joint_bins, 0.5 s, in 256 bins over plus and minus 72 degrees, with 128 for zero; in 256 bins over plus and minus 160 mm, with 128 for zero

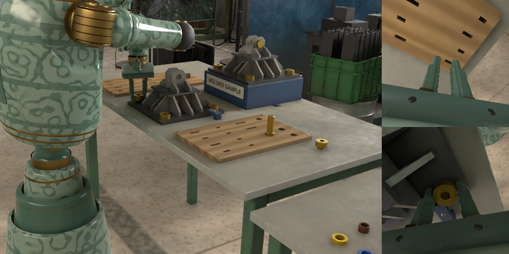R joints 88 -7 -102 87 109 -96 51, 369 108 856, 0 -1 -100, -97 26 0, 35. L joints 68 69 -52 114 131 -130 14, 431 362 985, 0 1 -100, -96 -27 0, 18. Torso joints 304. Base. Camera -393 -1426 1376, 51 79 -35, 84 -54 2

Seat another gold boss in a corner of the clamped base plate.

127 128 127 127 127 129 128 57 128 128 128 128 128 128 128 41 128 128 128 128
